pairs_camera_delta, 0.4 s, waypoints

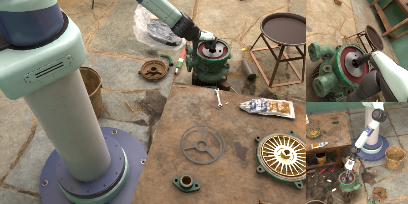R 225 -225 1290, 19 67 72, 75 -58 33, 96, tips 15 -12 123, 24 103 125, 6 109 125, -10 40 66, -21 39 60. Camera 1187, -6 -64 -77

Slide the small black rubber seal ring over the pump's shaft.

position x=-4 y=+15 z=+10 rotation rx=-2.6 ry=-1.5 rz=+2.0 grip=-11 thumb thumb_x=+0 thumb_y=+1 thumb_z=+0 index index_x=+0 index_y=-11 index_z=+2 middle middle_x=+3 middle_y=-6 middle_z=+2 ring ring_x=+0 ring_y=+2 ring_z=-1 little little_x=+0 little_y=+0 little_z=+0
